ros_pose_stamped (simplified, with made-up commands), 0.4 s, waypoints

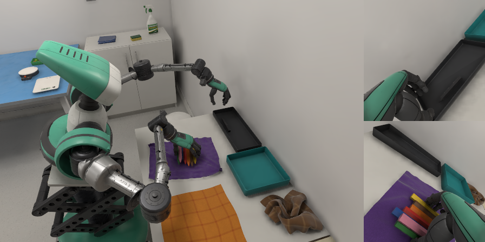R 485 -110 26, 0 0 -100, 98 -19 0, 80, tips 16 3 125, 20 98 125, 4 98 125, -13 97 122, -27 94 108. L 719 93 119, 0 0 -100, -96 27 0, 36, tips 15 -21 124, 21 -72 125, 4 -72 125, -13 -73 122, -28 -75 110. Base. Camera 333 -831 802, 15 77 -63, 97 -24 -5
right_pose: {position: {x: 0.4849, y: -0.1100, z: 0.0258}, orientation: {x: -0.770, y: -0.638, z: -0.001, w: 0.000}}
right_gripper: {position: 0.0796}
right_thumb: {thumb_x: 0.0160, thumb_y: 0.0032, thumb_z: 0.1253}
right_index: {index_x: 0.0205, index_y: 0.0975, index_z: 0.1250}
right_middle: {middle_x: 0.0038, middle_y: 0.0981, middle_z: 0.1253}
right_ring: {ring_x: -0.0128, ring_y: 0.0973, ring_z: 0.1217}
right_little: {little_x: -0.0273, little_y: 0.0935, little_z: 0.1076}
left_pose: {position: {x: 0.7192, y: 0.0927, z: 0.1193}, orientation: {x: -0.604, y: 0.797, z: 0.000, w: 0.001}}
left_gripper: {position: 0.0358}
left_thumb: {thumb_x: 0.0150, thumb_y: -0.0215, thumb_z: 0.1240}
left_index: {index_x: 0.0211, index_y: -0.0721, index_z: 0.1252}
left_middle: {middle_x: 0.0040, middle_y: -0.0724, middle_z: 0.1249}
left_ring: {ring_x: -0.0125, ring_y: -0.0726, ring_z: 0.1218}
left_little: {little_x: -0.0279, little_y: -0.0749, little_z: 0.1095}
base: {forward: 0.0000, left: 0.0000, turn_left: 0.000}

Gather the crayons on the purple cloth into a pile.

right_pose: {position: {x: 0.4722, y: -0.1081, z: 0.0238}, orientation: {x: -0.760, y: -0.650, z: 0.002, w: 0.003}}
right_gripper: {position: 0.0649}
right_thumb: {thumb_x: 0.0166, thumb_y: 0.0281, thumb_z: 0.1242}
right_index: {index_x: 0.0201, index_y: 0.0817, index_z: 0.1262}
right_middle: {middle_x: 0.0040, middle_y: 0.0925, middle_z: 0.1255}
right_ring: {ring_x: -0.0125, ring_y: 0.0938, ring_z: 0.1216}
right_little: {little_x: -0.0274, little_y: 0.0935, little_z: 0.1078}
left_pose: {position: {x: 0.7193, y: 0.0927, z: 0.1196}, orientation: {x: -0.604, y: 0.797, z: 0.000, w: 0.001}}
left_gripper: {position: 0.0359}
left_thumb: {thumb_x: 0.0151, thumb_y: -0.0210, thumb_z: 0.1239}
left_middle: {middle_x: 0.0040, middle_y: -0.0725, middle_z: 0.1248}
left_ring: {ring_x: -0.0126, ring_y: -0.0725, ring_z: 0.1219}
left_little: {little_x: -0.0278, little_y: -0.0751, little_z: 0.1095}
base: {forward: 0.0002, left: 0.0000, turn_left: 0.000}
